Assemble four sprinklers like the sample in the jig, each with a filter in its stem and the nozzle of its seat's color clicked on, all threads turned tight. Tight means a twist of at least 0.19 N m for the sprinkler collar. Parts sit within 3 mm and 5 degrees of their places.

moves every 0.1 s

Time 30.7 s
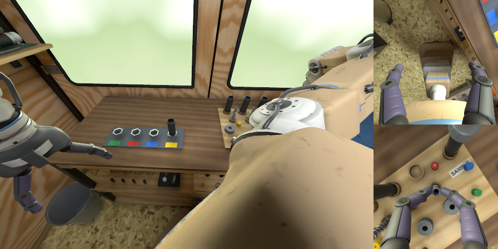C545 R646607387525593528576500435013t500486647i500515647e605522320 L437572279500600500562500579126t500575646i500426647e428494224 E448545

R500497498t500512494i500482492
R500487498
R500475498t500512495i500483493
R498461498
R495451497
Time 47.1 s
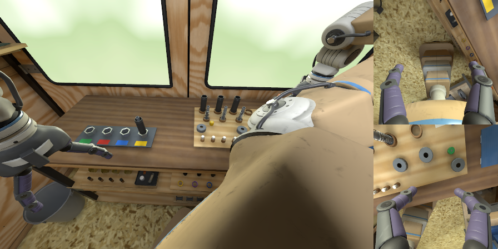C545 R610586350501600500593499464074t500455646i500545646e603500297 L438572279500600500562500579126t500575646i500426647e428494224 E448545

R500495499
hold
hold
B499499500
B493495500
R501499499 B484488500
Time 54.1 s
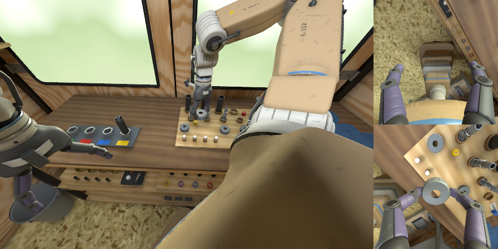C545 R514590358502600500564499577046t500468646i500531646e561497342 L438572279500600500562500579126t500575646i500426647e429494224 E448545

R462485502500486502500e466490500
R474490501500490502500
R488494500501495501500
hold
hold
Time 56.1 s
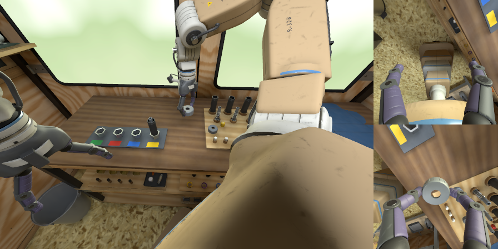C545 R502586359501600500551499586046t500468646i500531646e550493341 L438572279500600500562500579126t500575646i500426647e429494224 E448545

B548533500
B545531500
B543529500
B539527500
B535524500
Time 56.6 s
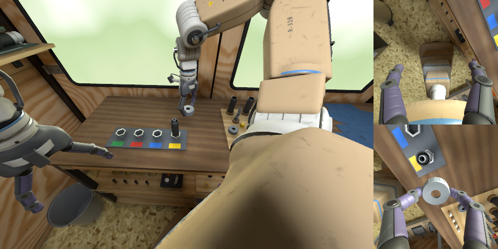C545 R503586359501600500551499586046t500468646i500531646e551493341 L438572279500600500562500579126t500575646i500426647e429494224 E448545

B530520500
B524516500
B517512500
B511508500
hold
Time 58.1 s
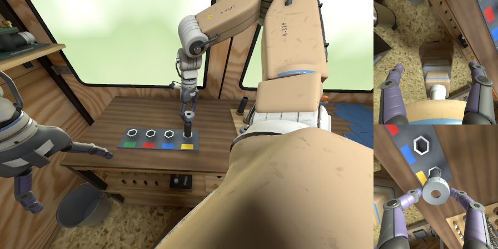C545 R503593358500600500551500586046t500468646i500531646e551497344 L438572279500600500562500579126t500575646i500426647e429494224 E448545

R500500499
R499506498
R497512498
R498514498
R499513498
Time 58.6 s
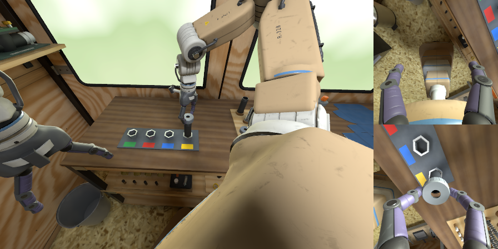C545 R502598358500600500551500586046t500468646i500531646e549499345 L438572279500600500562500579126t500575646i500426647e429494224 E448545

R501512498
R501511498500503500500
R500506499500516500500
R500501499501532500500
R500500499501546500500
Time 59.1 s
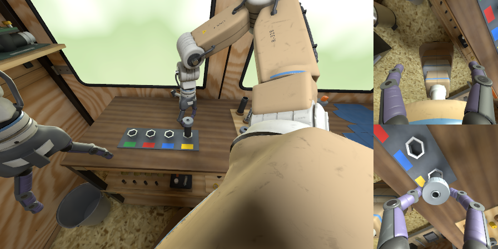C545 R502602358500600500569500572046t500468646i500531646e547502347 L438572279500600500562500579126t500575646i500426647e429494224 E448545

R500500499500554500500
R501500499500559500500
R501500499501558500500e502509505
R501500499501559500500
R500500499500560500500
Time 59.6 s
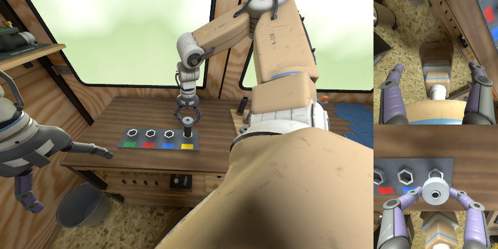C545 R502603358500600500598500480046t500468646i500531646e549505349 L438572279500600500562500579126t500575646i500426647e429494224 E448545

R500500499500558500500
R501500499500558500500
R501500499501559500500
R501500499501559500500
R501500499500558500500e501509504
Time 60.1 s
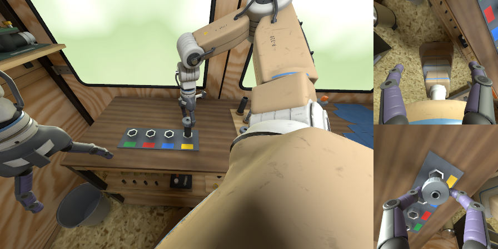C545 R502603358500600500533500406046t500468646i500531646e550507350 L438572279500600500562500579126t500575646i500426647e429494224 E448545

R501500499500559500500
R501500499500560500500
R501500499501560500500
R501500499501559500500
R501500499501559500500
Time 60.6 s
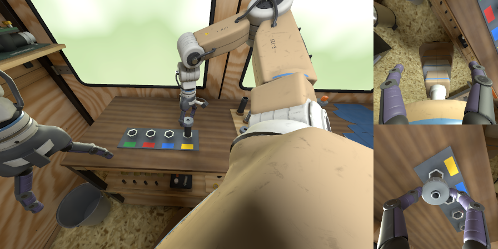C545 R503603358500600500436500423046t500468646i500531646e551510351 L438572279500600500562500579126t500575646i500426647e429494224 E448545

R501500499500559500500e500507503
R501500498500559500500
R501500498500559500500
R501500498500558500500
R501500499500558500500
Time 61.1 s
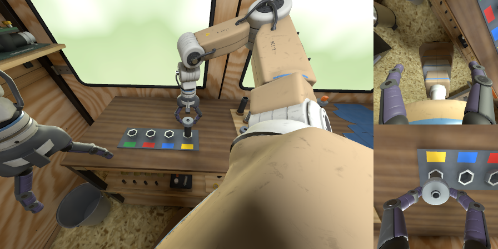C545 R502603358500600500401500517046t500468646i500531646e552512352 L438572279500600500562500579126t500575646i500426647e429494224 E448545

R501499499500558500500
R500499498500552500500
R500500498500544500500
R500500499500526500500
R501499499500510500500
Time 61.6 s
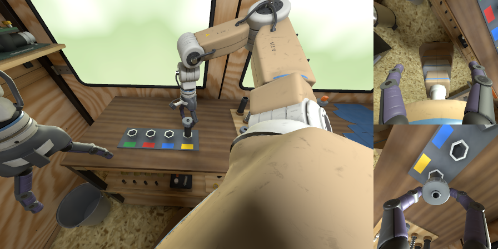C545 R502603358500600500444500583046t500468646i500531646e552513352 L438572279500600500562500579126t500575646i500426647e429494224 E448545

hold
hold
R500500498500502499500t500513497i500481495
Rt500504499i500493499
R501499499t500499500i500501500
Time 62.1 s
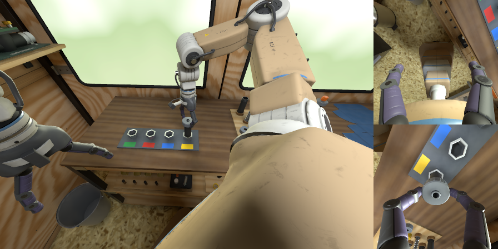C545 R502603358500600500447500585047t500468646i500531646e551512352 L438572279500600500562500579126t500575646i500426647e429494224 E448545

R501499499500496500500t500497500i500503500
R501499499500481500500t500495500i500505500
R500499498500465500500t500495500i500506500
R500498498500452500500i500504500
R500498498500445500500
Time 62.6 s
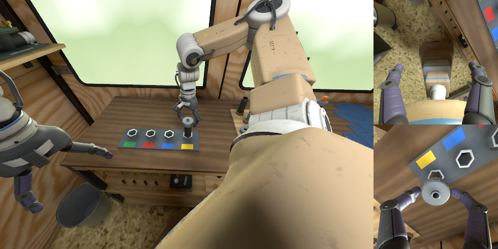C545 R502603358501600500416500554059t500462646i500537646e551511352 L438572279500600500562500579126t500575646i500426647e429494224 E448545

R501498499500443500500
R501498499500442500500
R500498499500442500500
R500498498500442500500
R500498498500441500500
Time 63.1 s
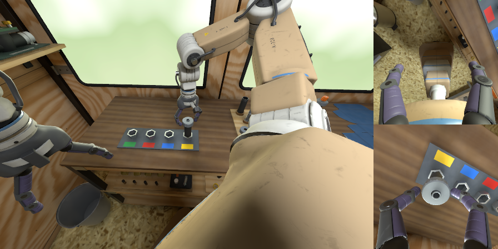C545 R503603358500600500410500455060t500461646i500538646e551508351 L438572279500600500562500579126t500575646i500426647e429494224 E448545

R500498499500441500500e497498499
R500498499500442500500
R500498499500442500500
R501498498500442500500
R501498498500443499500
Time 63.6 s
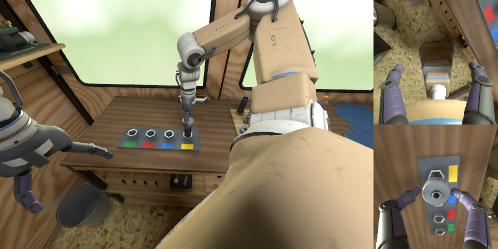C545 R502603358500600500494500400060t500461646i500538646e550506349 L438572279500600500562500579126t500575646i500426647e429494224 E448545

R500498499500442499500
R500498499500441500500e496497499
R501498499500442500500
R501499499500441500500
R500499498500443500500
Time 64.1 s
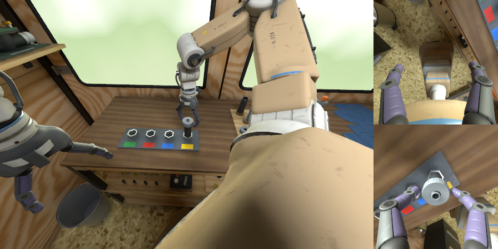C545 R503603358500600500583500444060t500461646i500538646e548503348 L438572279500600500562500579126t500575646i500426647e429494224 E448545

R500498498500442500500
R500498499500441500500
R500498499500442500500
R501498499500448500500e497498499
R500498498500455500500
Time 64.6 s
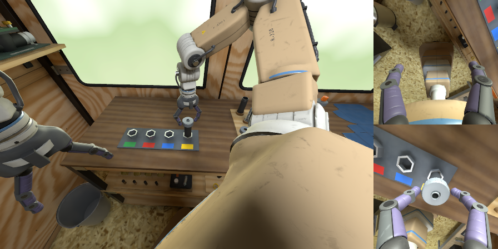C545 R502603358500600501591499542060t500461646i500538646e546500346 L438572279500600500562500579126t500575646i500426647e429494224 E448545

R501498499500474500500
R500498499500490500500
hold
hold
R501499498500500500500
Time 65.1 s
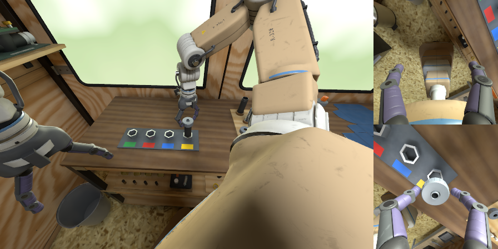C545 R502603358500600500579500562060t500461646i500538646e546500346 L438572279500600500562500579126t500575646i500426647e429494224 E448545

hold
R500498499500501500500t500505500i500495500
R500498499500502500500
R500498498500504500500t500505500
R500498498500505500500t500505500i500496500
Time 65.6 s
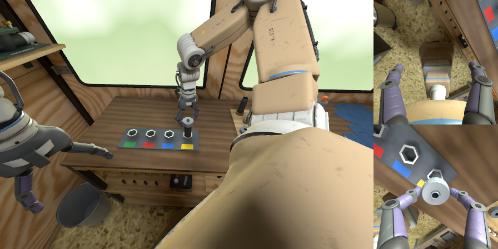C545 R502603358500600500581500559051t500466646i500534646e546500346 L438572279500600500562500579126t500575646i500426647e429494224 E448545

R500498499500514500500i500496500
R501499499500527500500t500500501i500499500
R501499499501541500500t500506499i500490499
R501499499501551500500t500513497i500481496
R500498498501556500500t500518495i500476493
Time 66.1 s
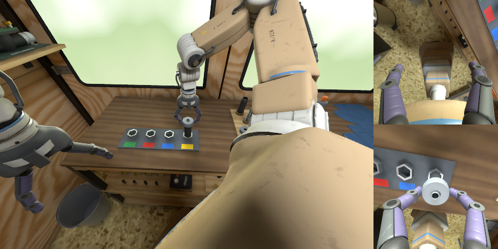C545 R503603358500600500600500498047t500467646i500531646e547501347 L438572279500600500562500579126t500575646i500426647e429494224 E448545

R500498498500558500500
R500498498500559500500t500519495i500475493
R500498499501557500500t500518495
R500498499501558500500e502508504
R500498499501558501500
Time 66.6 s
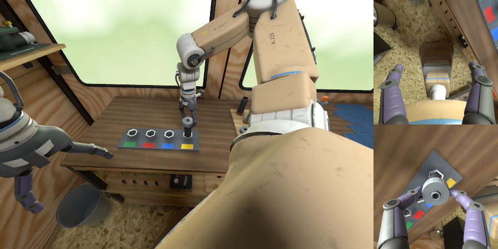C545 R503603358500600500549500413046t500468646i500531646e548504349 L438572279500600500562500579126t500575646i500426647e429494224 E448545

R500498499501558501500
R500498499500559500500
R500498499500557500500
R500498499501558500500
R500498499501558500500
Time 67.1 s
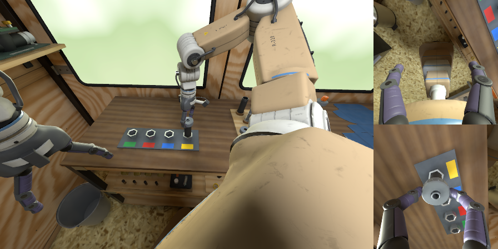C545 R502603358500600500450500414046t500468646i500531646e550507350 L438572279500600500562500579126t500575646i500426647e429494224 E448545

R500498499501558500500e501508504
R501498499501559500500
R501499499501559500500
R501498499500558500500
R501498498500557500500
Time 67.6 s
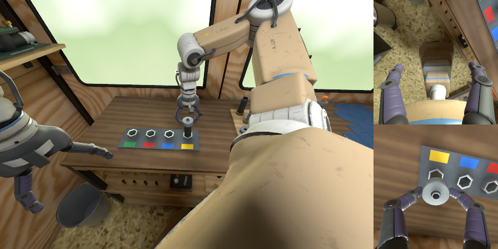C545 R503603358500600500400500500046t500468646i500531646e551510351 L438572279500600500562500579126t500575646i500426647e429494224 E448545

R500499498500558500500
R500498498500559499500
R500498499500555500500
R501498499501549500500e501507503
R501498498501536500500
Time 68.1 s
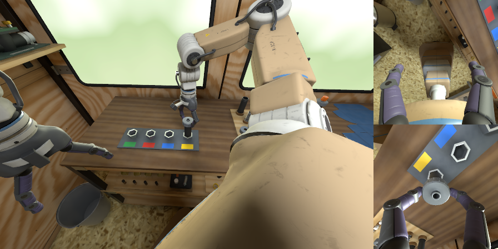C545 R503603358500600500442500581046t500468646i500531646e552512352 L438572279500600500562500579126t500575646i500426647e429494224 E448545

R500498498500518500500
hold
hold
hold
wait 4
R500498498500501500500t500509498i500487497
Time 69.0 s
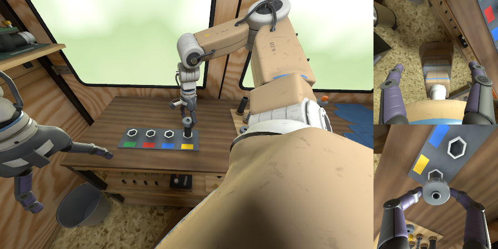C545 R502603358500600500449500586047t500468646i500531646e552512352 L438572279500600500562500579126t500575646i500426647e429494224 E448545

R500498498500502500500t500499500i500499500
R500498499500501500500t500498500i500502500
R500498499500496500500t500496500i500504500
R500498499500479500500t500495500i500506500
R500498498500462500500
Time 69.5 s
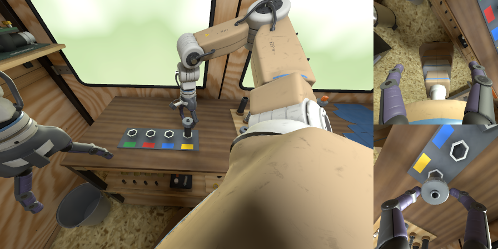C545 R502603358500600500435500576057t500463646i500536646e552512352 L438572279500600500562500579126t500575646i500426647e429494224 E448545

R500498498500451500500i500503500
R500498498500444500500i500501500
R500498499500442500500
R501498499500443499500
R500498499500443500500e497498499
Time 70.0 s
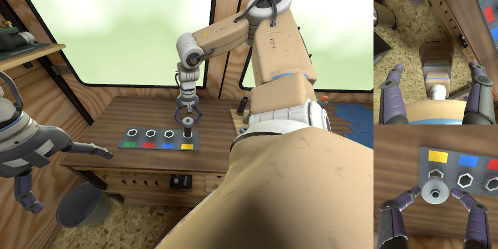C545 R502603358500600500401500486060t500461646i500538646e550509351 L438572279500600500562500579126t500575646i500426647e429494224 E448545

R500499498500443500500
R501499498500442500500
R501498499500442500500
R500498499500441500500
R500498498500442500500
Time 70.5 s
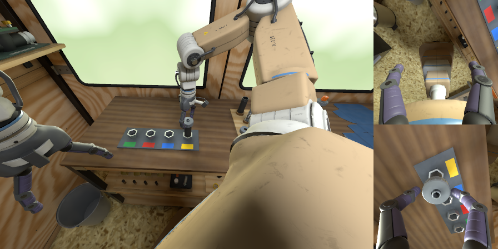C545 R502603358500600500462500407060t500461646i500538646e550507350 L438572279500600500562500579126t500575646i500426647e429494224 E448545

R500498498500442500500e497499500
R500498499500443500500
R501499499500441500500
R500498499500442500500
R500498498500443500500
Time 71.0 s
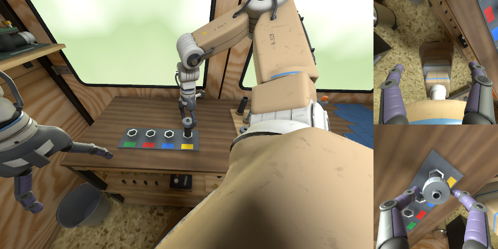C545 R502603358500600500561500421060t500461646i500538646e549505349 L438572279500600500562500579126t500575646i500426647e429494224 E448545

R500498498500443500500
R501498498500442500500
R501498499500442500500
R500498499500442500500
R500499498500443500500
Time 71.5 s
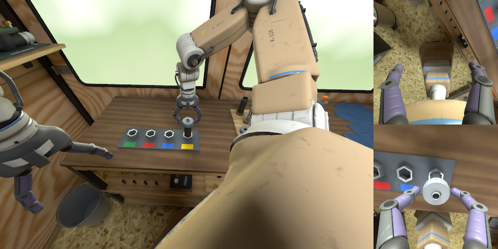C545 R502603358501600500599499512060t500461646i500538646e546501347 L438572279500600500562500579126t500575646i500426647e429494224 E448545

R501499498500446500500e498498499
R500498499500453501500
R501498499500471500500
hold
R500498498500498500500
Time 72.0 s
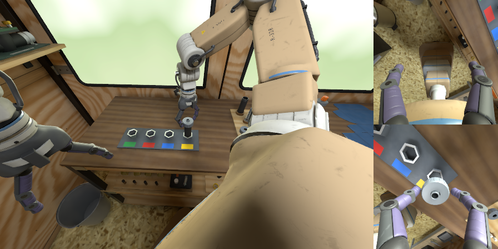C545 R502603358500600500578500563060t500461646i500538646e546500346 L438572279500600500562500579126t500575646i500426647e429494224 E448545

hold
hold
R500499499500502500500t500505500i500495500
R500499499500504500500
R500499499500505500500t500505500i500495500
R501498498500508500500t500505500i500495500
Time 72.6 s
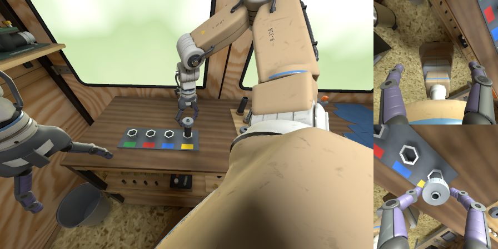C545 R502603358500600500581500558051t500466646i500534646e546500346 L438572279500600500562500579126t500575646i500426647e429494224 E448545

R501498498500520500500t500505500i500495500
R500498498501534500500t500502500
R500499499501547500500t500508498i500487497
R500499499500554500500t500515496i500478494
R500498499500558500500t500517495i500475492
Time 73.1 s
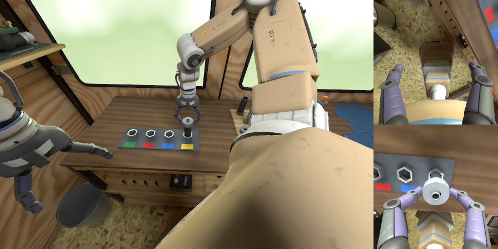C545 R502603358500600500599500488047t500468646i500532646e547502347 L438572279500600500562500579126t500575646i500426647e429494224 E448545

R500498499501559500500t500518495i500474492
R500498498501558500500
R500498498501558500500
R500498498500558500500
R500498499500558501500e503510505
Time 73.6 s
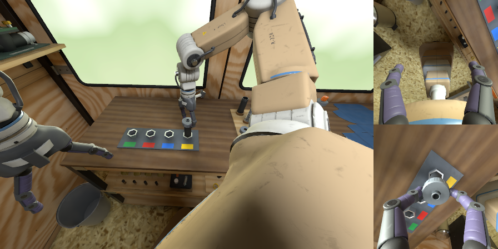C545 R502603358500600500540500408046t500469646i500532646e548504349 L438572279500600500562500579126t500575646i500426647e429494224 E448545

R500498499501559501500
R500498499501558500500
R500498498500558500500
R500498499500558500500
R501498499500558500500
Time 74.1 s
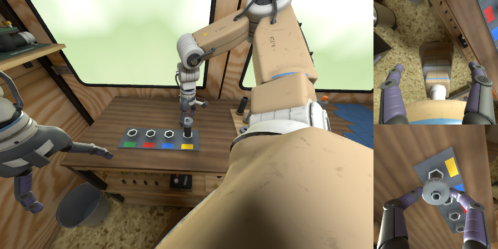C545 R502603358500600500441500419046t500469646i500532646e550507350 L438572279500600500562500579126t500575646i500426647e429494224 E448545

R500498499501558500500
R500498498501558500500
R500498498500558500500e499507503
R500498499500559500500
R500498499500558500500
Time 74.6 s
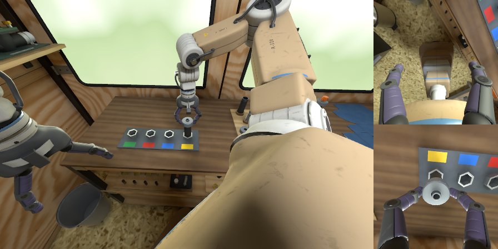C545 R502603358501600500401501511046t500469646i500532646e550510351 L438572279500600500562500579126t500575646i500426647e429494224 E448545

R501498499501558500500
R500498498501557500500
R500498498501552501500
R500498499500542501500e502507503
R501498499500525500500
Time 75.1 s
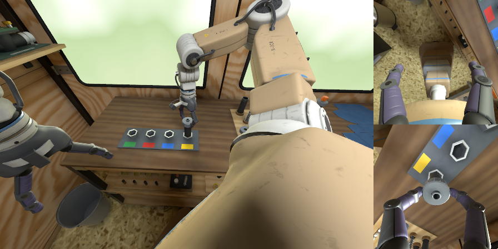C545 R502604358500600500445500584046t500469646i500532646e551512352 L438572279500600500562500579126t500575646i500426647e428494224 E448545

R500498499500511500500
hold
hold
R501498499500501500500t500513497i500480495
R501498499501502500500t500504499i500493499
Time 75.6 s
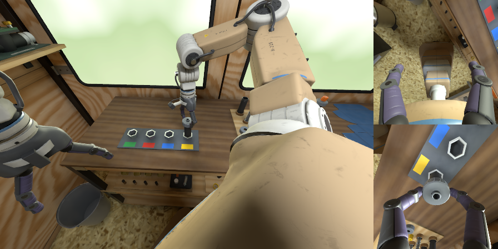C545 R502604358500600500450500586047t500469646i500532646e551512352 L438573279500600500562500579126t500575646i500426647e428494224 E448545

R500498498501500500500t500499500i500501500
R500498498500495500500t500497500i500503500
R500499499500477500500t500496500i500505500
R501498499500457500500t500494500i500505500
R500498498500446500500t500496500
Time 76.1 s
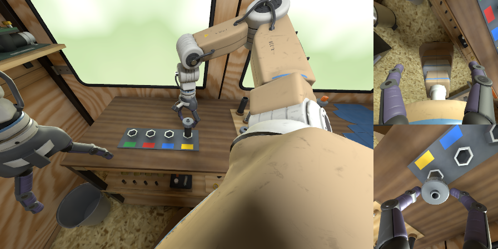C545 R502604358500600500420500559058t500462646i500537647e551511352 L438573279500600500562500579126t500575646i500426647e428494224 E448545

R500498498500443500500i500502500
R500498498500442500500e498498499
R500498499500442500500
R500499499500443500500
R501498499500441500500
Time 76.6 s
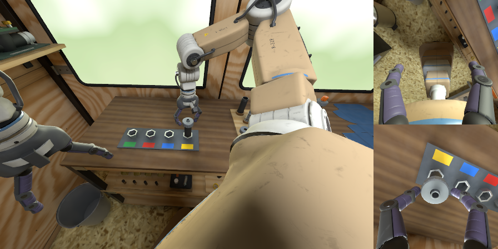C545 R502603358500600500408500461060t500461646i500538647e551509351 L438572279500600500562500579126t500575646i500426647e429494224 E448545

R501498498500441500500
R500498498500441499500
R500499498500443499500e495499500
R500498499500442500500
R501498499500443500500
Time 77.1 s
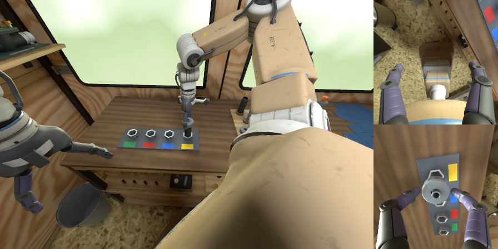C545 R502603358500600500487500401060t500461646i500538647e550507350 L438572279500600500562500579126t500575646i500426647e429494224 E448545

R501498499500442500500
R500498498500441500500
R500498498500441500500
R500499498500441500500
R501499499500442500500
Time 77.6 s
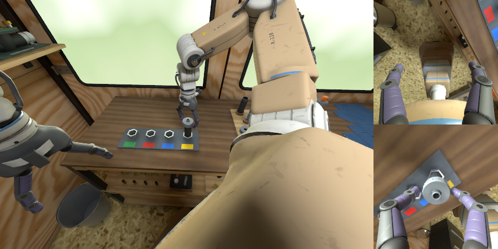C545 R502603358500600500579500439060t500461646i500538647e548504349 L438572279500600500562500579126t500575646i500426647e429494224 E448545

R500498499500441500500
R500498499500442500500
R501498498500442500500e497498499
R501498498500441500500
R500498499500441500500
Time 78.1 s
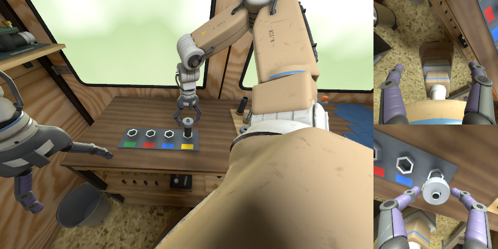C545 R502603358500600500592500539060t500461646i500538647e547501347 L438572279500600500562500579126t500575646i500426647e429494224 E448545

R500498499500443500500e497500500
R500498499500444500500
R501499498500449500500e499502501
R500498498500467500500
hold
